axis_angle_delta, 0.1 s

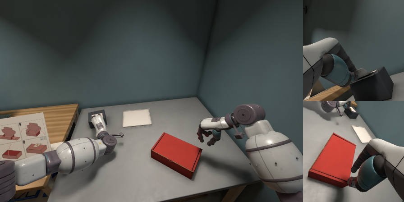R 634 -227 186, 0 -1 -100, 57 82 -1, 5, tips 21 40 153, 24 76 155, 9 54 93. L 827 445 101, 68 55 -49, -32 -37 -87, 0, tips 21 -50 152, 25 -65 155, 9 -54 83. Base. Head 5 34. Camera 135 8 754, 82 7 -56, 9 -100 0

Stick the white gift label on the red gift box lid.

right position: -0.1 0.0 0.0; gripper: 0.5; thumb: 0.0 0.0 0.0; index: 0.0 0.0 0.0; middle: -0.1 0.0 -0.1
left position: -1.1 -0.9 2.5; thumb: 0.2 -1.1 -0.4; index: 0.2 1.3 -0.5; middle: 0.0 0.0 -0.3
base: 0.0 0.0 0.0
